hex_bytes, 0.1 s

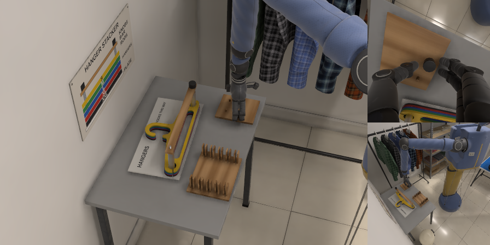R 178 1686 1752, 0 100 0, 1 0 -100, 48, tips 0 -36 176, 15 34 178, -15 35 178. Base. Camera 2504, -2 71 71, 100 3 0

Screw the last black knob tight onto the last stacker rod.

800800800800800800B398008178018007E88008007D77FD800800800
